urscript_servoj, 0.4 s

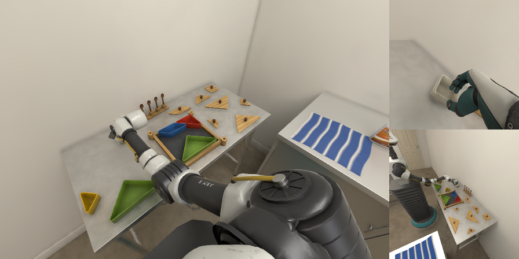R joints 43 -7 54 1 -45 -9, 711 -134 931, 25 4 -97, 95 18 26, 24, tips 15 28 124, 24 67 126, 6 66 126, -10 40 66, -22 39 60. Torso joints 427. Base. Head -40 46. Camera 57 -53 1530, 53 -45 -72, -64 -77 0
servoj([0.7449, -0.1273, 0.9396, 0.0249, -0.7845, -0.1595])
rq_move(193)
set_thumb([0.015, 0.028, 0.124])
set_index([0.024, 0.067, 0.126])
set_middle([0.006, 0.066, 0.126])
set_ring([-0.010, 0.040, 0.066])
set_little([-0.022, 0.039, 0.060])
set_torso([0.427])
set_base([0.000, 0.000, 0.0000])
set_head([-0.6982, 0.8029])

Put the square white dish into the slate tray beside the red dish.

servoj([0.7637, -0.1346, 0.8962, 0.0196, -0.7563, -0.1561])
rq_move(191)
set_middle([0.006, 0.066, 0.125])
set_ring([-0.010, 0.040, 0.065])
set_base([0.000, 0.000, 0.0001])
